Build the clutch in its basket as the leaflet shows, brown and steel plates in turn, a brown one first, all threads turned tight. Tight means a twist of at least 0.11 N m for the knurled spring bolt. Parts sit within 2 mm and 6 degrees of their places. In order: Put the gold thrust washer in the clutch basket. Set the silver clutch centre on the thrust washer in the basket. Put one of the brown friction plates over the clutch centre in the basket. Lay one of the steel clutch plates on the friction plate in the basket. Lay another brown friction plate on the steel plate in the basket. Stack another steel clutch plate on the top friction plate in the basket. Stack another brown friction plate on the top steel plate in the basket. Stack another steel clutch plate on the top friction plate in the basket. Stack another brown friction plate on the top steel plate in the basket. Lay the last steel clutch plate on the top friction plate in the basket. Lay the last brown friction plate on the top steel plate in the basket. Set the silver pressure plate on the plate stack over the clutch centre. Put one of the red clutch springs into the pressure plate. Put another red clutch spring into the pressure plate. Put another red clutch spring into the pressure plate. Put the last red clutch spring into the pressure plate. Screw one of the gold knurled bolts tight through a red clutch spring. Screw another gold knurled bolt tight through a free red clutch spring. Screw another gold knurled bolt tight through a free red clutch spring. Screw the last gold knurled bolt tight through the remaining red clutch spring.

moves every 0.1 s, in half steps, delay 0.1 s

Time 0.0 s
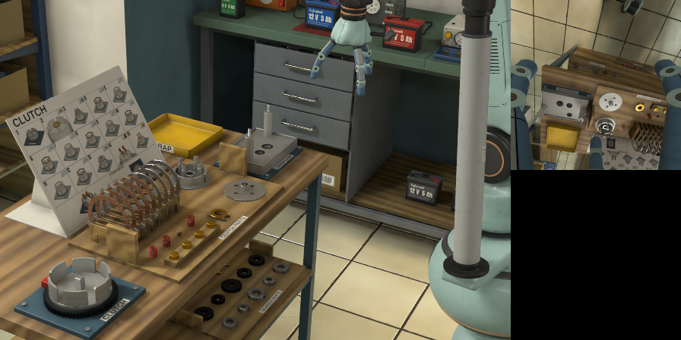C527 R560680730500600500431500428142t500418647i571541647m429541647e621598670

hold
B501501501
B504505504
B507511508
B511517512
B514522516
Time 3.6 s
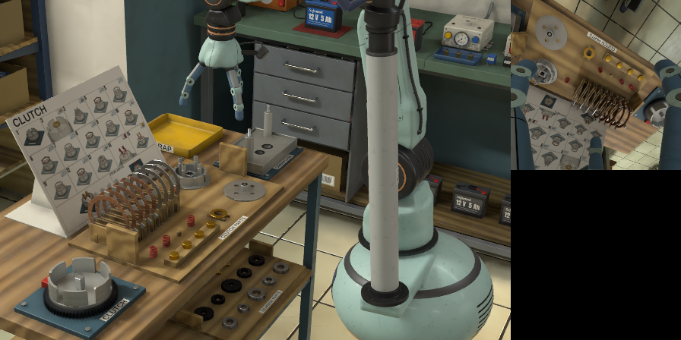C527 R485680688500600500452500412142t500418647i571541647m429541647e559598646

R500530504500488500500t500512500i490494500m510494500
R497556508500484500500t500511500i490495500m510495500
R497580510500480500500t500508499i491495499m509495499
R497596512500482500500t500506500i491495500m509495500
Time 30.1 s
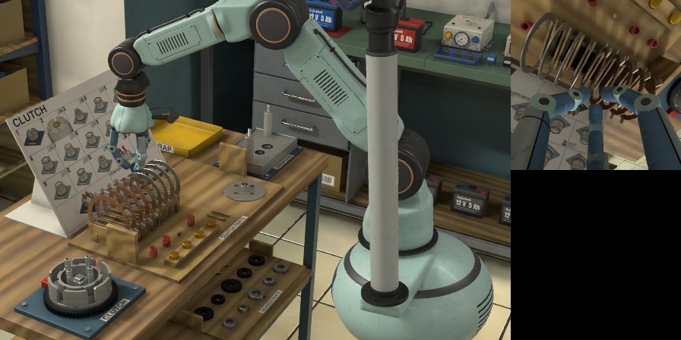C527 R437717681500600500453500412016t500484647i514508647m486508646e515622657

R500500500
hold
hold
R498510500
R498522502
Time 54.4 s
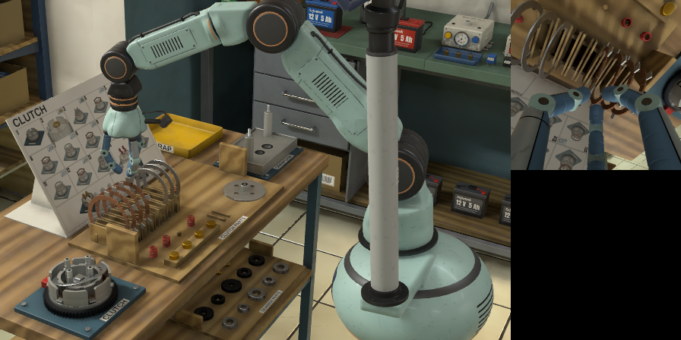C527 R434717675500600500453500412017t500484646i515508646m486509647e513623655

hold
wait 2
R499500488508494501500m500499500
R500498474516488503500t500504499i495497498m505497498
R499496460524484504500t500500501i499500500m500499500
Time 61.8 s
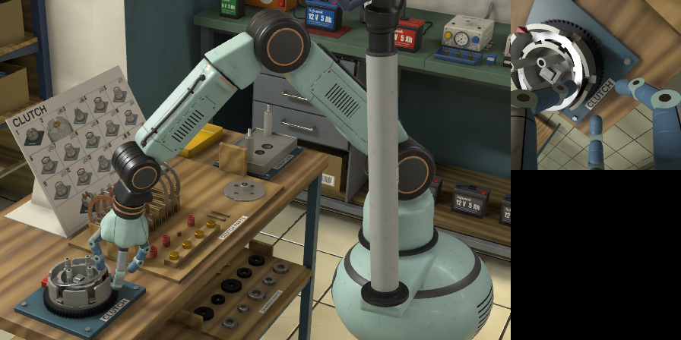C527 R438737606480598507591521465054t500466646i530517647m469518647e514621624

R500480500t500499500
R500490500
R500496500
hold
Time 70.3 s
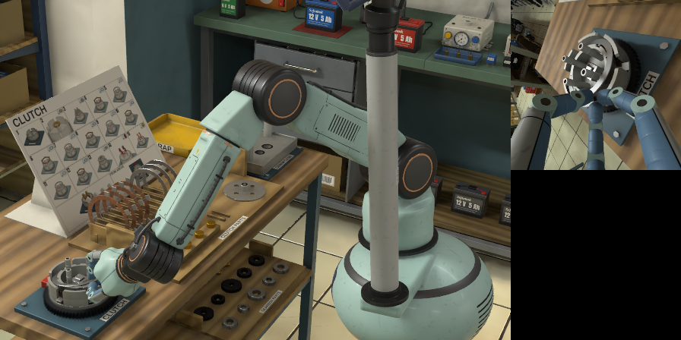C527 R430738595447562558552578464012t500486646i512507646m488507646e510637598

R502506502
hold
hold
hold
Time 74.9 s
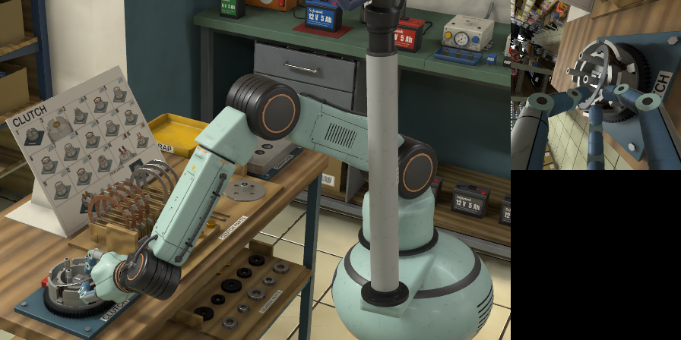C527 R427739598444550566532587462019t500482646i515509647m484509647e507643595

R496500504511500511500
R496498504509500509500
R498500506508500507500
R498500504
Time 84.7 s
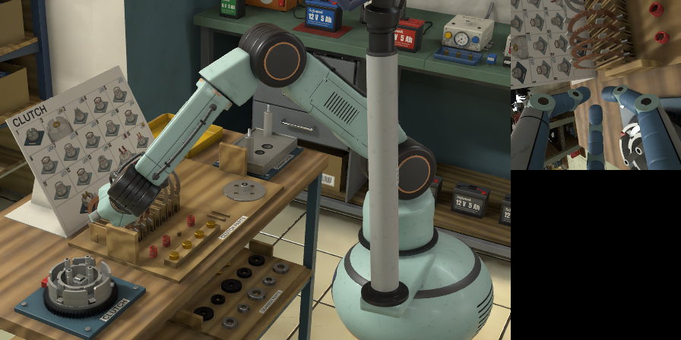C527 R432720639473565571498574432017t500484646i514508647m485508647e512623622

R502482586470518498500
R502484582470518498500
R503488574470520496500
R502490566468520496500
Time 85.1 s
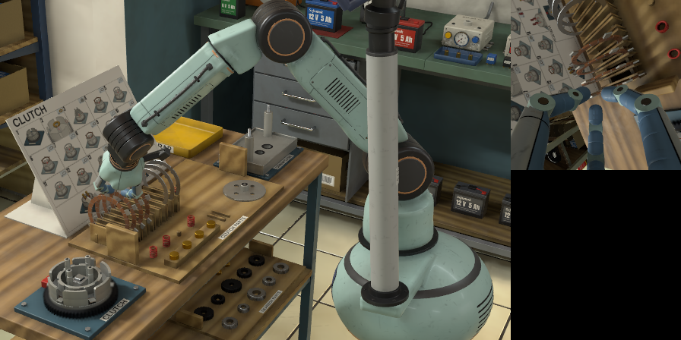C527 R433717657483580558488556418017t500484646i514508647m485508647e516618635

R502494556470518498500
R503496550470518498500
R503496542470518498500
R502498536470518498500
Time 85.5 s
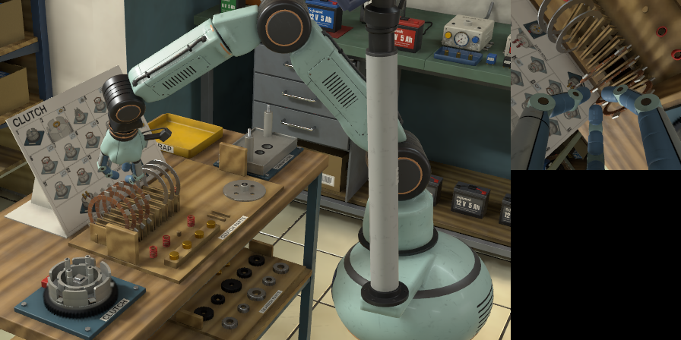C527 R434716669492591540476537410017t500484646i514508647m485508647e516618643

R500500528470518498500
R499504522470518498500
R501504516470520498500
R501504512470518498500
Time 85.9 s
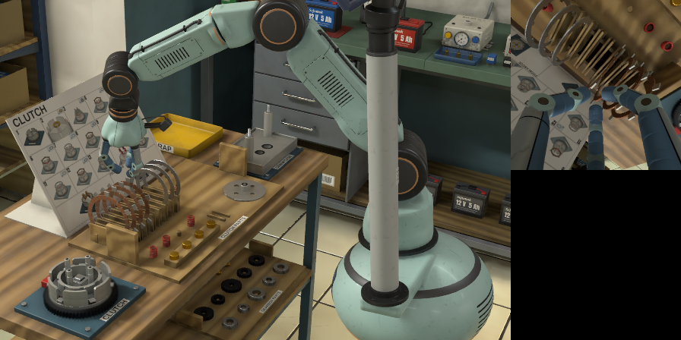C527 R434716674498598519464517408017t500484646i514508647m485508647e515621650

R499504508472516498500
R500504506478514499500
R500502502488508499500
hold
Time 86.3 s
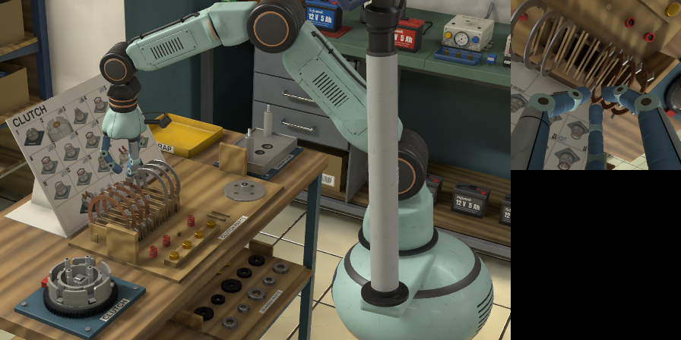C527 R434717675500600501453501412017t500484646i514508647m485508647e513623655

R500502500498500500500
hold
hold
hold
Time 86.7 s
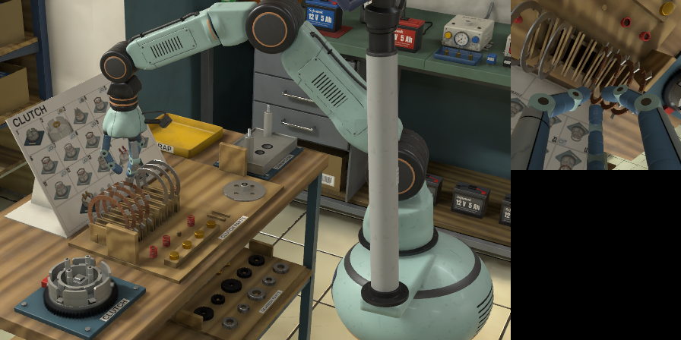C527 R434717675500600500453500412017t500484646i514508647m485508647e513623655

R500510500
R500522502
R500530502
R500532502
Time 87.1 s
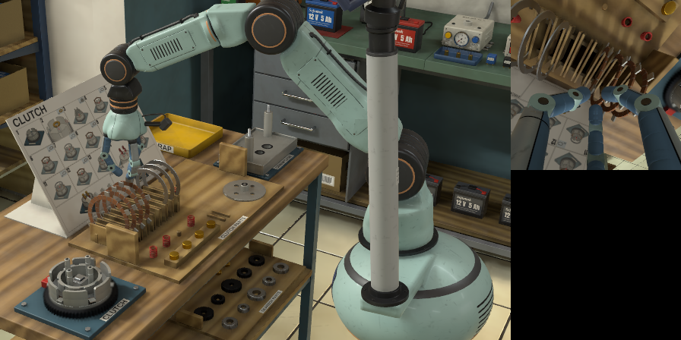C527 R434720675500600500453500412017t500484646i514508647m485508647e512625656

R500528502
R500522500
R500514500
hold
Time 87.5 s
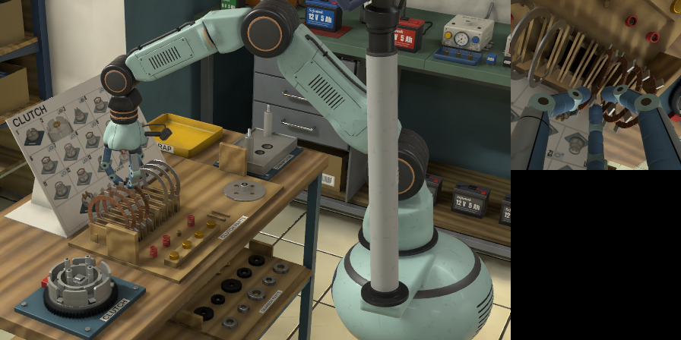C527 R434726676500600500453500412017t500484646i514508647m485508647e511626656

R500500500
Rt500505500i496497500m505498500
hold
Rt500505500i495497500m505497500
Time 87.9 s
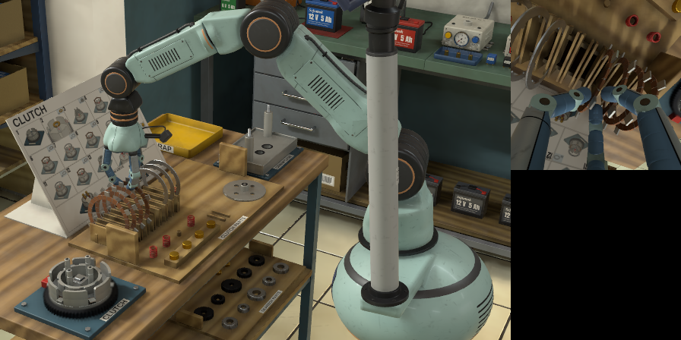C527 R434726676500600500453500412010t500487647i512507647m488507647e511626656

Rt500505500i495497500m505497500
Rt500501500i495497500m505497500
Rt500499499i500500499m505497499
Rt500503498i497498498m503498498
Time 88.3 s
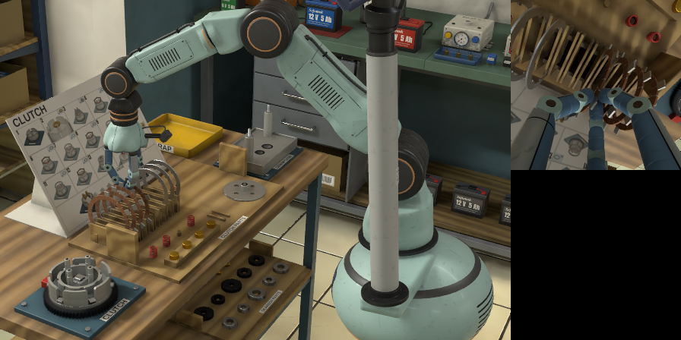C527 R434726676500600500453500412004t500488647i508505647m493505648e511626656

Rt500508497i494496496m505496496
Rt500511495i490493494m508494494
Rt500511496i489493494m509493494
Rt500510495i490493494
Ri491493494
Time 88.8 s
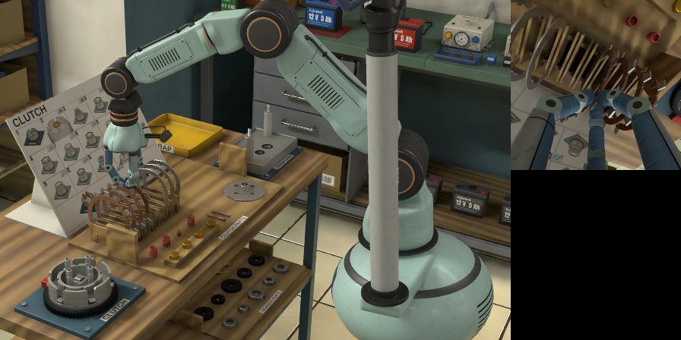C527 R434726676500600500453500412001t500490647i506505646m494505646e511626656

Rt500509495i492492494
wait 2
R500484500
R500466500
R500444500m508492494
R500430496502500500500
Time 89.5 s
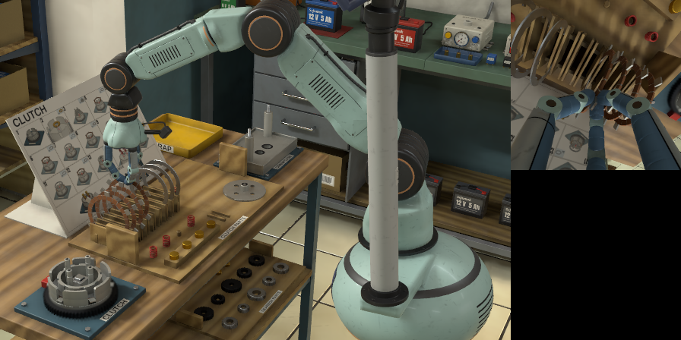C527 R434721676500600500453500412001t500490647i506505646m494505646e513624655

R499418486510496501500
R500410476516490501500
R498410464522486499500t500510495i493492495
R495410456528484500500
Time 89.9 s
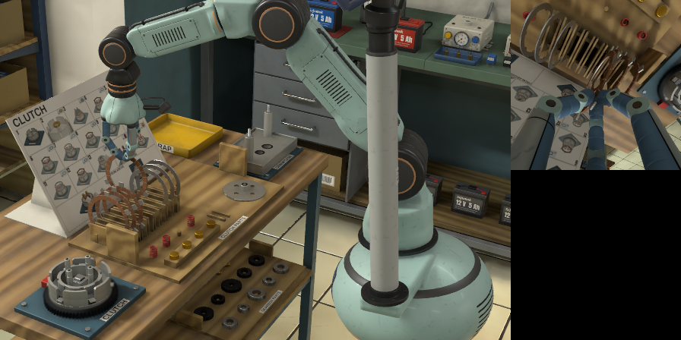C527 R433703672499600508457507410001t500490647i506504646m494504646e518618650

R494426441530482500500
R493446425530482500500
R490468411532482500500
R490488407532482500500
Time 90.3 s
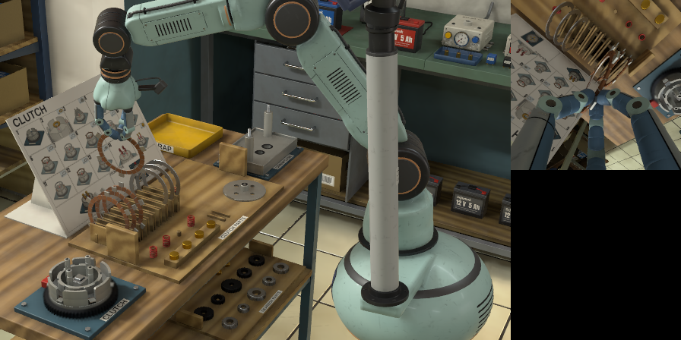C527 R432688659496595530470528409001t500490647i507504646m494504646e521614639

R489508403530482500500
R489522397530482500500i493491495m507492495
R489536397532480502500
R491544401532480502500
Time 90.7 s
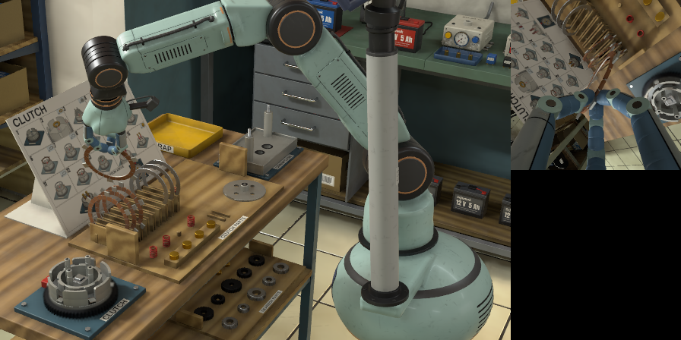C527 R429690638490586551482549414001t500490647i507504646m494504646e518618626

R490550407530482502500
R490556409530482500500
R492560417532482500500
R493562425532482502500
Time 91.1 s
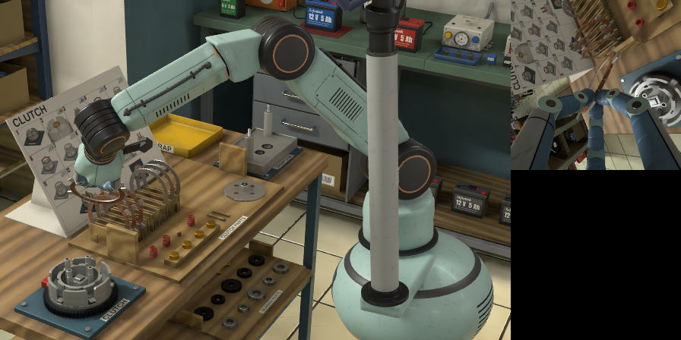C527 R427701618481572567493567426001t500490647i506504646m494504646e512627611

R494562435530480502500
R496560444530480502500
R497560454530480502500
R497556462532482502500t500511494i494492495m506492495
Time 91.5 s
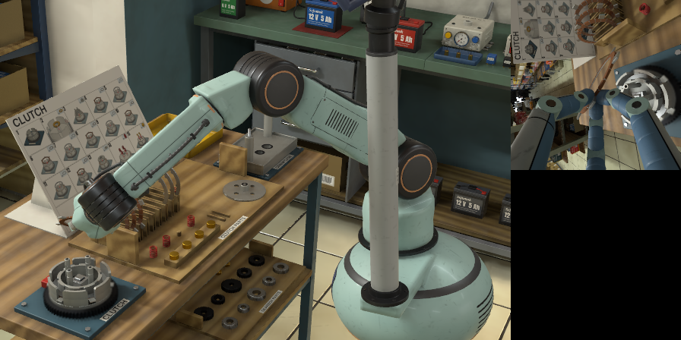C527 R426714605469554578502583444001t500490647i506504646m494504646e507639598

R498554472532482500500
R499552480530480500500
R499548484530480502500
R501544490530482502500
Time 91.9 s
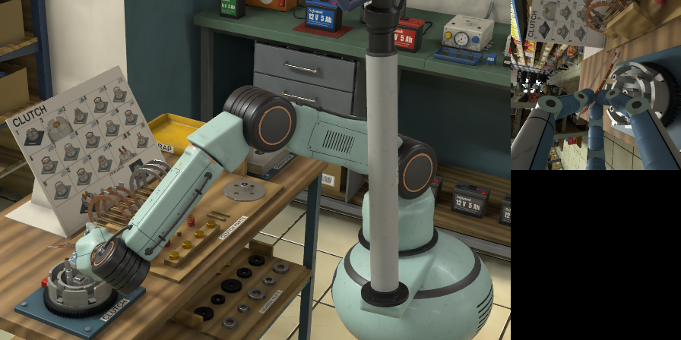C527 R425725599458535584508593465001t500490647i506504646m494504646e505651590

R500538494526484502500
R500528496520488501500
R502516498512494501500
Ri495492496m505492496
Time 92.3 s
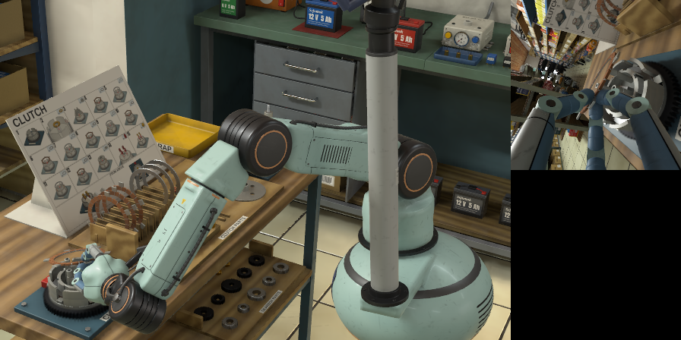C527 R425732598449520584510598483001t500490647i506504646m494504646e504658587

R500500500502498500500
hold
R500500500500500500500
hold
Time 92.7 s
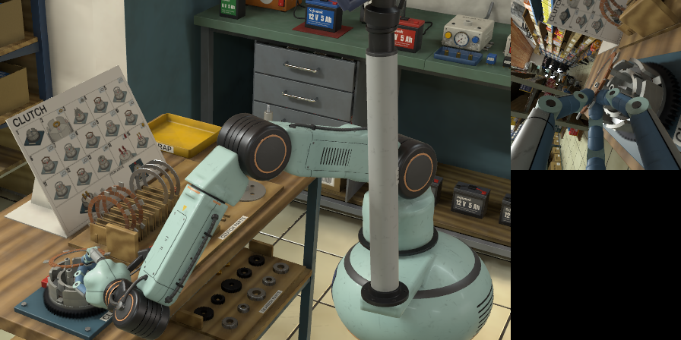C527 R425732598448519583510598484001t500490647i507504646m494504646e504658587

hold
R500506500494502498500
R500514500490502493500
R500522500492502493500
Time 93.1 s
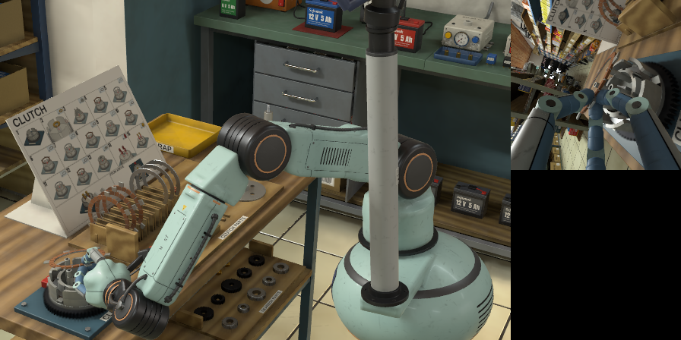C527 R425733598449522583511598481001t500490647i507504646m494504646e503658587

R500526500494500496500
R500524498
R502520498t500509496i496494497m504494497
Rt500503499i499498499m501498499
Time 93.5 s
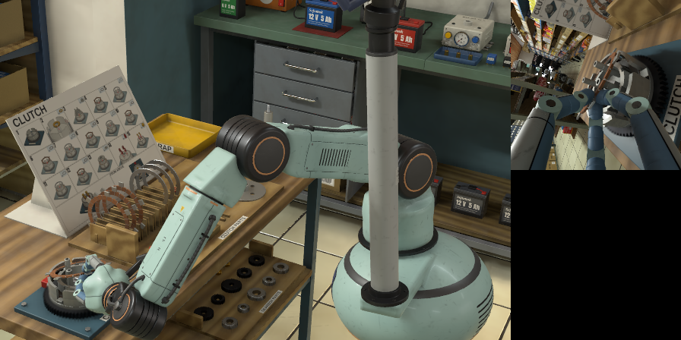C527 R425738598450526583514597478001t500490647i507504646m494504646e503660587

Rt500499500i501500500m499500500
R500500500t500497500i503502500m497502500
Rt500496499i504502500m496502500
Ri504502500m496502500
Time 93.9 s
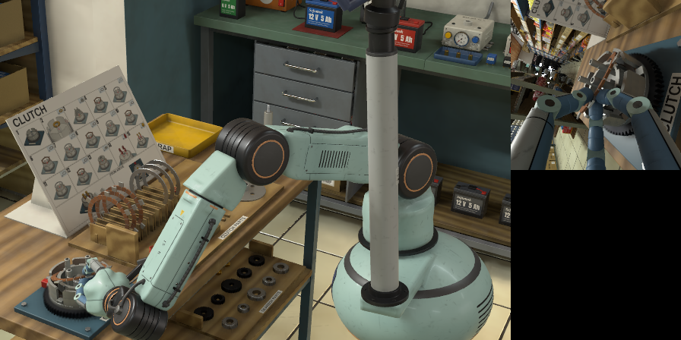C527 R425739598450526582514597478006t500487647i508505646m492505646e503661587

Rt500499500
hold
hold
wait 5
R507498488t500498500i502501500m497501500
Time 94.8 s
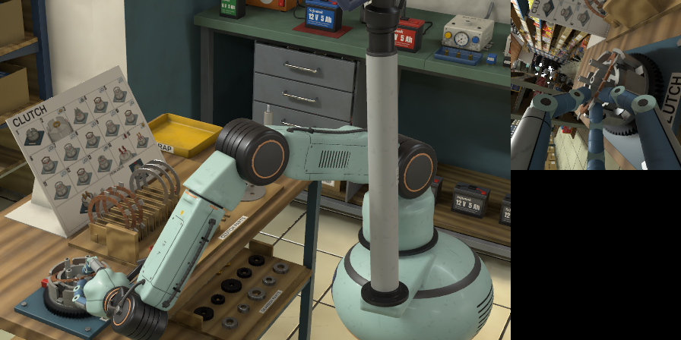C527 R425739598450526582514597478012t500485647i512507646m489507647e503661587

R514496477
R517490483494504502500i502501500
R518482501488506503500
R516468527480510505500
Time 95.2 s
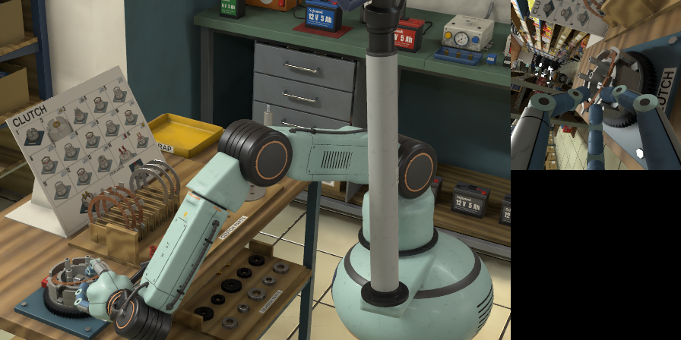C527 R428738595451528583513596475016t500483647i513508646m486508647e505657586

R514460553474512506500
R515458577470514506500
R518462589472514506500
R522466596474514506500
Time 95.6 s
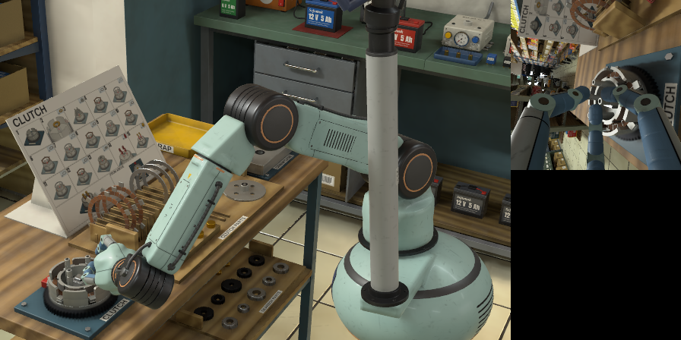C527 R432730607456542580505590456017t500483647i514508646m486508647e507639598

R523470600474514506500
R521474600476512504500
R521476604476512504500
R523478604476512504500
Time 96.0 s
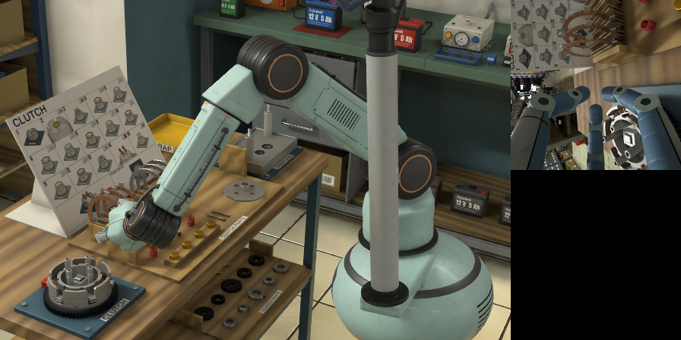C527 R437724629461555574497579439017t500483647i514508646m486508647e513624615

R523480604478512504500
R523480604476512504500
R523482604474512504500
R525484606474512506500
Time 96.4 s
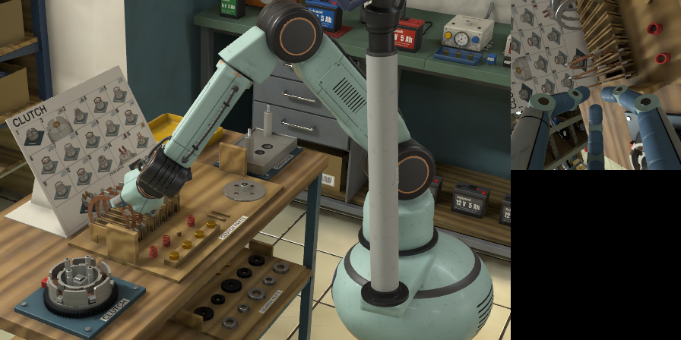C527 R442720651465567566488567426017t500483647i514508646m486508647e522614630

R525488606474514506500
R521490598472514506500
R520490590468514506500
R519494575468514506500
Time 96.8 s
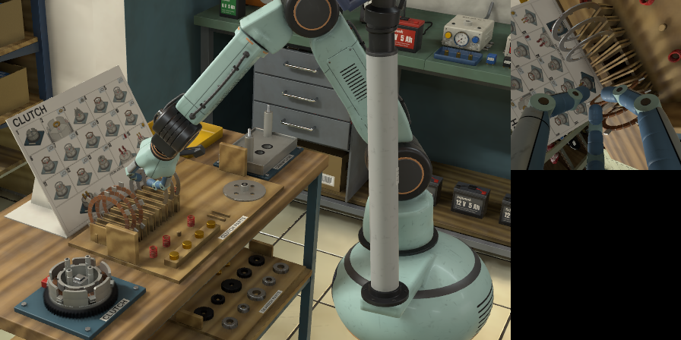C527 R447718672468578554477549416017t500483647i514508646m486508647e531608642

R516498565469516508500
R511500549470516506500
R509502539468514506500
R506504528467514508500
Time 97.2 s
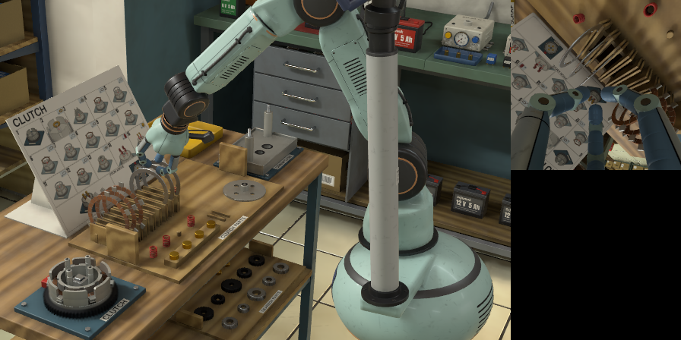C527 R450718685469587538465526410017t500483647i514508646m486508647e535606649

R505506520469514508500
R503504510472512506500
R502504506476510504500
R500504502486506503500
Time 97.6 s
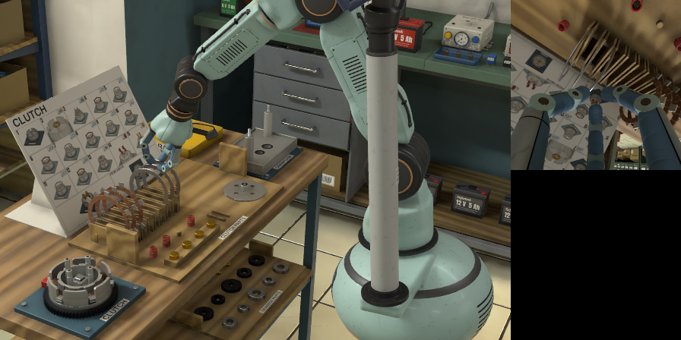C527 R451718688467592521455504411017t500483647i514508646m486508647e536607653

hold
hold
hold
hold
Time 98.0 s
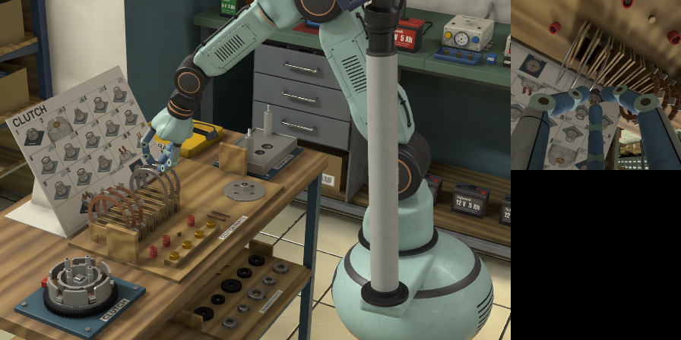C527 R451719688466592518453500412017t500483647i514508646m486508647e536607653

R498510502
R494520504
R490528505498502500500
R490530505
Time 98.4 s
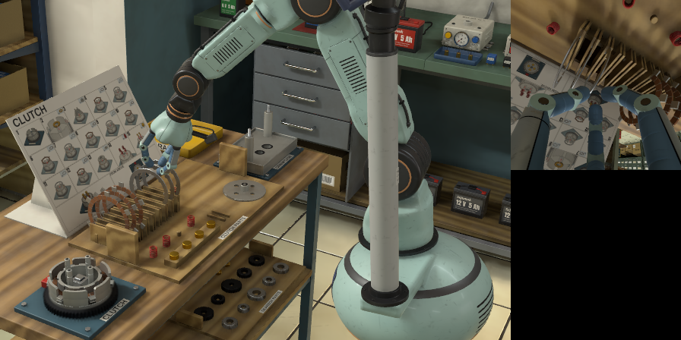C527 R450723689467593518453500412017t500483647i514508646m486508647e533608655

R490528505
R492522503
R496512502
hold
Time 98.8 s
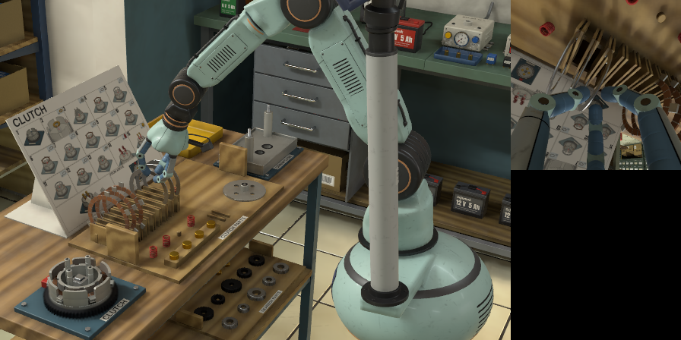C527 R448727690467593518452500412017t500483647i514508646m486508647e530611656

hold
Rt500506499i496498500m504498500
hold
Rt500506500i496498500m505498500
Rt500504500i496497500m505498500
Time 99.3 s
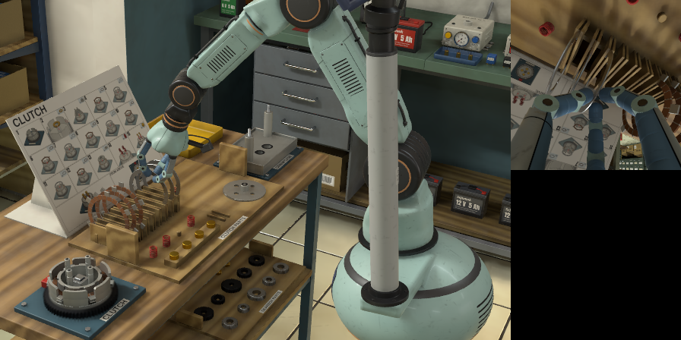C527 R448727690466593518452500412008t500489646i510506647m489506647e530611656

Rt500505500i496497500m505497500
Rt500500499i498498500m505497500
Rt500502499i498499499m502498499
Rt500505497i494496496m505496496
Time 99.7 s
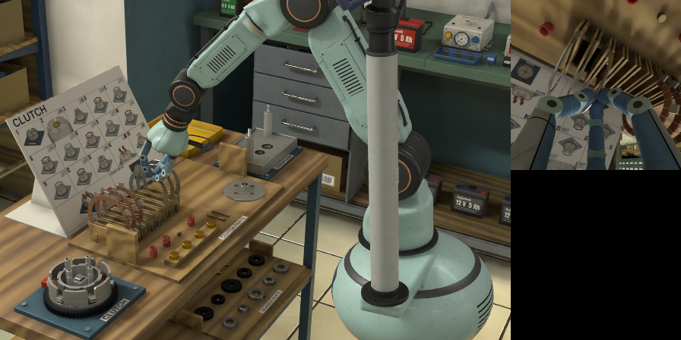C527 R448727690466593518452500412003t500489647i508505647m493505648e530611656

Rt500509496i491494494m508494494
Rt500511495i490493493m510493493
Rt500510495m509493494
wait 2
R500484500i491493495
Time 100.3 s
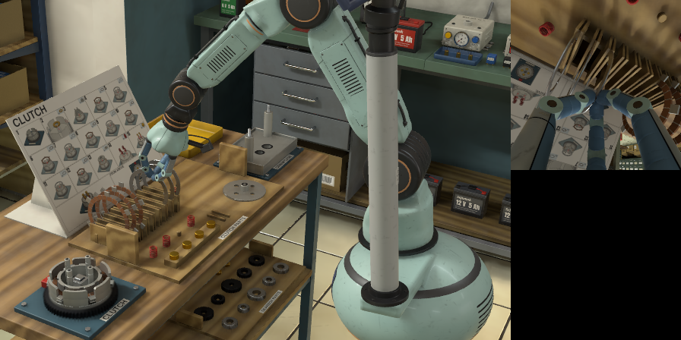C527 R448727690467593518452500412000t500491646i507504646m494505646e530611656

R500466500
R502448498502498500500
R503436492504498500500
R510436473512494499500
